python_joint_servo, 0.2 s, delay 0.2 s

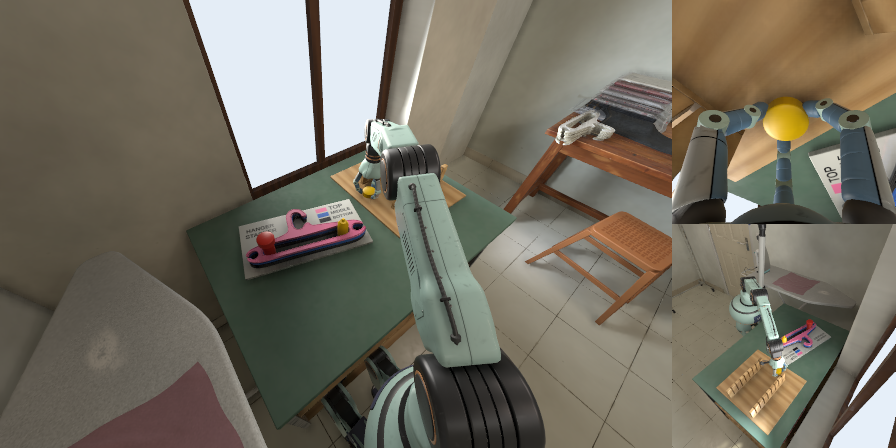R joints 34 60 43 7 68 -144, 545 -386 25, 1 0 -100, -31 95 -1, 42, tips 0 -28 146, 27 16 146, -25 14 146. Torso joints 182. Base. Camera 40 163 668, 52 -40 -75, -61 -80 0
arm.servo_j([0.595, 1.041, 0.752, 0.115, 1.187, -2.510])
arm.gripper.move(0.042)
arm.move_thumb(0.000, -0.028, 0.146)
arm.move_index(0.027, 0.016, 0.146)
arm.move_middle(-0.025, 0.014, 0.146)
torso.move(0.182)
base.move(0.000, 0.000, 0.000)

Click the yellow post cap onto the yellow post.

arm.servo_j([0.592, 1.003, 0.784, 0.115, 1.201, -2.516])
arm.gripper.move(0.027)
arm.move_thumb(0.000, -0.006, 0.137)
arm.move_index(0.000, 0.000, 0.132)
arm.move_middle(0.000, 0.000, 0.132)
